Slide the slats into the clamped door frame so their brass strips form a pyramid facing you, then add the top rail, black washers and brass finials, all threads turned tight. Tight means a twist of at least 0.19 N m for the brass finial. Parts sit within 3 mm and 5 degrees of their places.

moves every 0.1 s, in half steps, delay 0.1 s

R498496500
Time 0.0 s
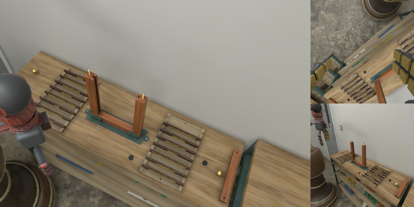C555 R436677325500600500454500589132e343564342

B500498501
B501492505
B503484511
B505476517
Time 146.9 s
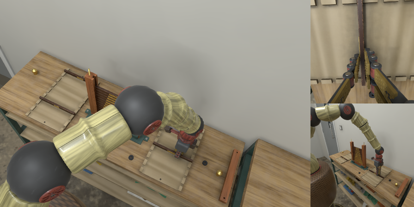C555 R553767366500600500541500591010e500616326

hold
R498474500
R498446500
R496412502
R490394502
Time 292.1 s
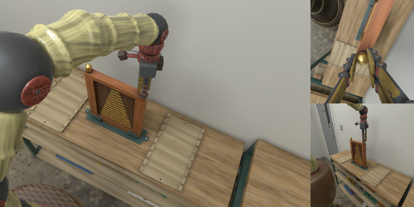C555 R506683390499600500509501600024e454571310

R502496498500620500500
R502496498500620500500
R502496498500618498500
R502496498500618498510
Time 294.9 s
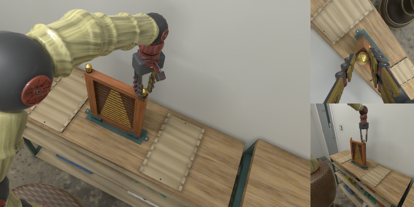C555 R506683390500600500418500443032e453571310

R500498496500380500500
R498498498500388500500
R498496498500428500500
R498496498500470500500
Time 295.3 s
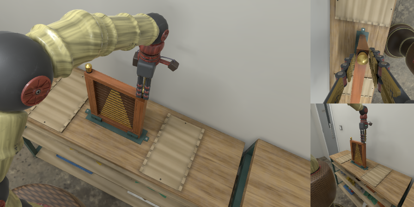C555 R507683390500600500485500401032e453571310

R500496498
hold
hold
hold
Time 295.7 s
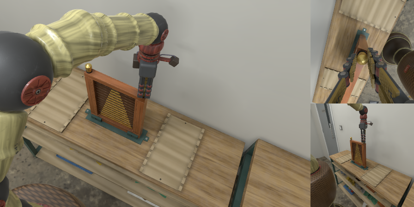C555 R506683390500600499499499400024e453571310

R500496498502548500500
R500496498500594500500
R500496498500616500500
R500496498500618500500
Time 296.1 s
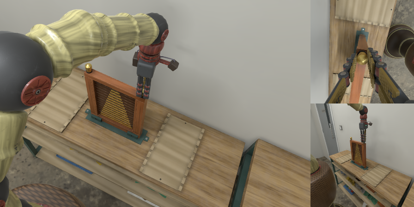C555 R506683390500600499468499405024e454571310

R500496498500618500500
R500496498500618500500
R500496500500618500500
R500496500500620500500
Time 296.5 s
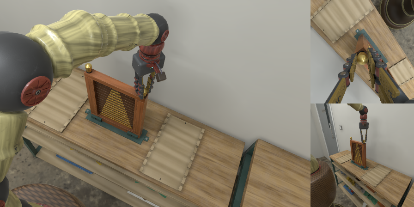C555 R506683390499600500405499469024e454571310

R500496500500620500500
R500496500500618500500
R500496500500618498500
R500496500500618498500
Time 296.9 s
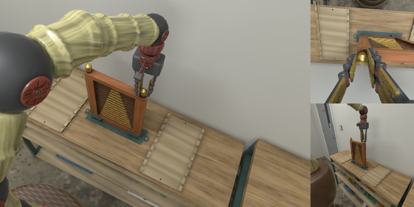C555 R506683390499600500408499540024e454571310

R500496500500620500500
R500496500500620500500
R500496500500618500500
R500496500500618498500
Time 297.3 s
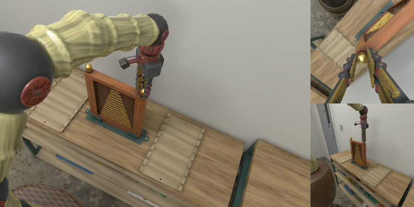C555 R506683390499600500478500598024e454571310

R502496500498618498500
R502496500498618500500
R502496500500618500500
R502496500500620500500
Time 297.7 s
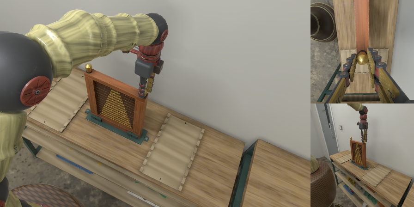C555 R506683390500600499548501588024e454571310

R502494500500620498500
R502494498500618498510
R502494498500618498508
R502494498500604500500
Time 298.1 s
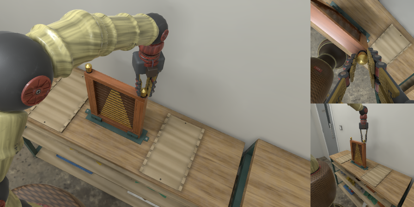C555 R506683390500600499597501523024e454571310

R500494498500526500500
R500496498502440498500
R500498498502392498500
R498496496500382500500
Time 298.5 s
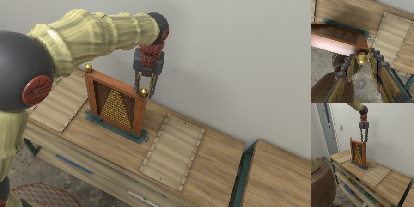C555 R507683390500600500599500511032e453571310

R498496496500382500500
R500498498500382500500
R500498498500382500500
R500496498500380500500
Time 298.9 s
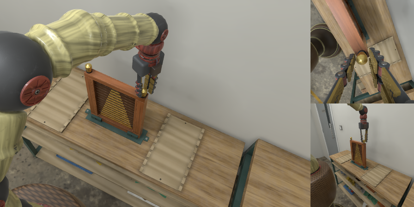C555 R506683390500600500567500574032e453571310

R500496496500380502500
R500498496500382502500
R500498498500382500500
R500498498502382500500
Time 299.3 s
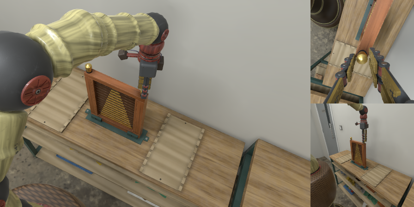C555 R506683390500600500490500600032e454571310

R498496498502382500500
R498496496500382500500
R500496498500380500500
R500498498500380500500
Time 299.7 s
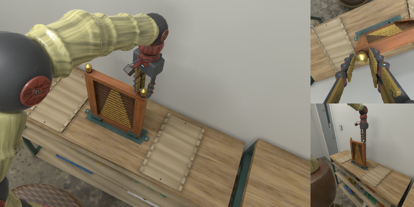C555 R506683390500600500420500560032e453571309

R500498498500382500500
R500498498500382500500
R500496498500382500500
R500496496502382500500
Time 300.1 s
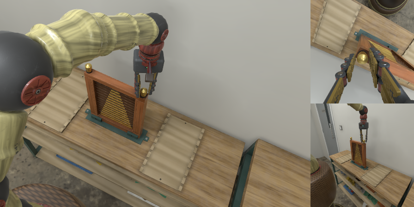C555 R506683390500600500402500481032e453571310

R498496496502380500500
R498496496500380500482
R500498498500382500500
R500498500500390500500
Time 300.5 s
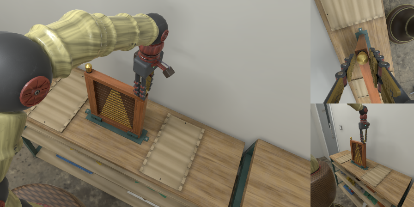C555 R506683390500600500448500414032e453571309

R500498498500428500500
R500496498500470500500
R500496498
hold
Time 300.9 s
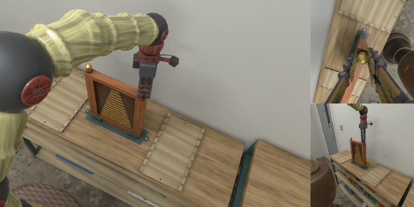C555 R506683390500600499499499400024e453571310

hold
hold
R500496498500546500500
R500496498500592500500
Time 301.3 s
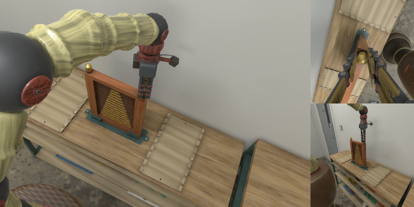C555 R506683390500600499497499400024e454571310

R500496498500618500500
R500496498500618500500
R500496498500618500500
R500496500500618498500
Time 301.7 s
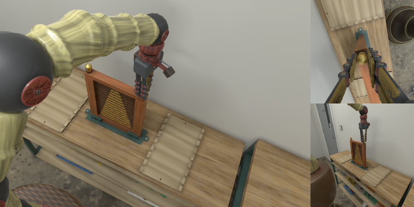C555 R506683390499600500433499426024e454571310

R500496500500620500500
R500496500500620500500
R500496500500620500500
R500496500500618500500
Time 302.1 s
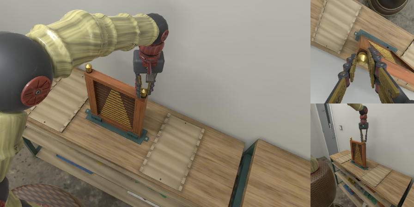C555 R506683390500600500400500499024e454571310

R500496500500618500500
R500494500500618498500
R500494500500620498500
R500494500500620498500
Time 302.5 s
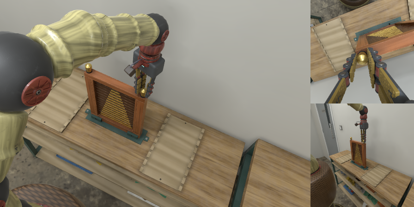C555 R506683390499600500440500580024e454571310

R500494500500620498500
R502494500500618498500
R502494500500618500500
R500496498500500500500
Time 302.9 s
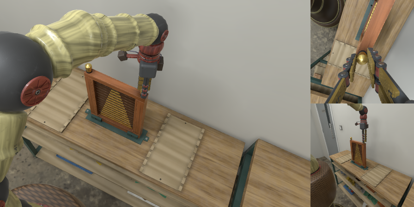C555 R506683390500600500509500600024e453571310

R500498498
hold
hold
hold
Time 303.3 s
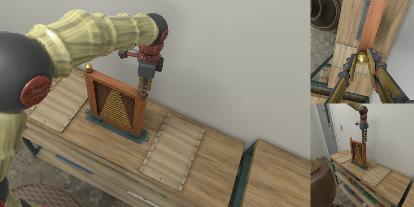C555 R506683390500600500510500600024e453571310

R500498498500504500500
R500498498500536500500
R500498498500574500500
R500498498500598500500
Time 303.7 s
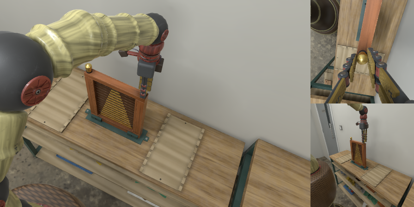C555 R506683390500600499525501597025e454571310

R500498498500602498500
R500498498500602498500
R500498498500602500500
R500498498500604500500
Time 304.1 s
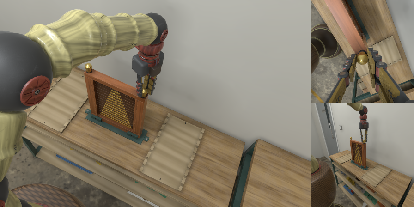C555 R506683390500600500581500558025e453571310

R500498498500604500500
R500498498500602498500
R500498498500596500500
R500498498500564500500
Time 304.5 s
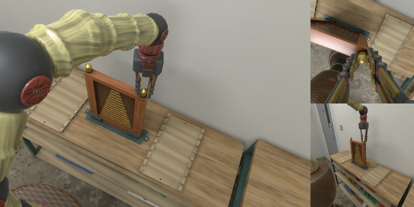C555 R506683390500600499599500483025e454571310

hold
hold
hold
R500498496500514500500
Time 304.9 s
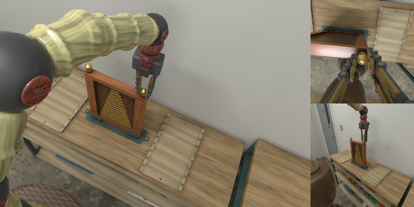C555 R506683390499600499596500472024e454571310

R500498496500524500500
R500498496500520500500
hold
hold
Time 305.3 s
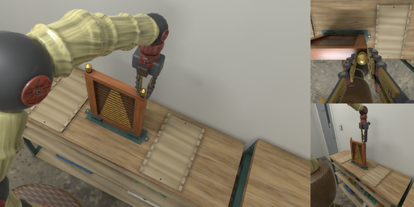C555 R506683390499600500593500462024e454571310

R500498498500500500510
R500498498500500500508
hold
hold
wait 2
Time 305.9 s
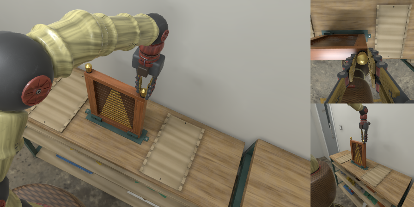C555 R506683390499600499592500462029e454571310

R500496496500496498500
R498496496502472500500
R498496498502444500500
R500496498500430500500
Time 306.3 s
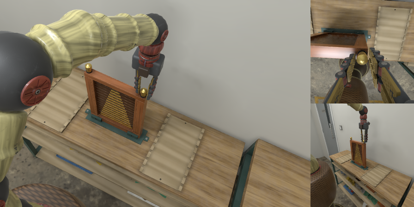C555 R506683390500600500596500474032e453571310

R500496498500432500500
R500498498500456500500
R500498496500482500500
hold
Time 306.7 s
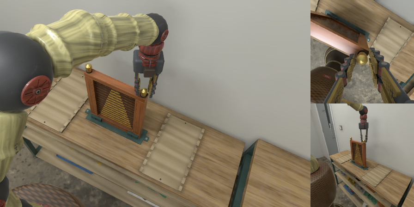C555 R506683390500600500599500512032e453571310

R498496498500500500482
hold
hold
hold
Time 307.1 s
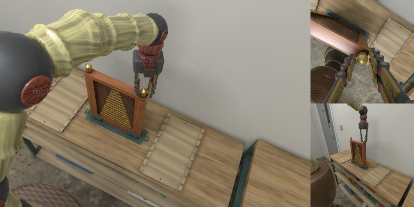C555 R506683390500600500599500513032e453571310

hold
hold
hold
hold
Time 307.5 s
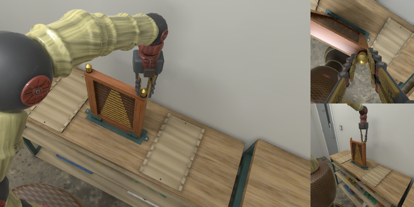C555 R506683390500600500599500513024e453571310

R500496496500504500500
R500496496500530500500
R500496496500552500500
R500496498500544500500
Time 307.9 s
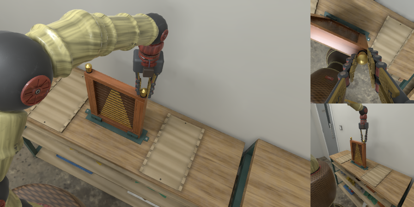C555 R506683390500600499600500500024e453571310

hold
hold
hold
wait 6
R500498498500500500514
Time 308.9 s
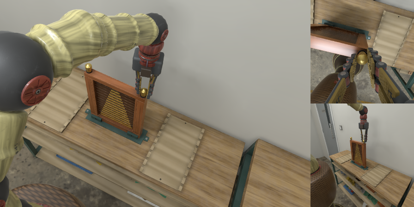C555 R506683390500600499599500487024e453571310

hold
hold
hold
hold
R498496496
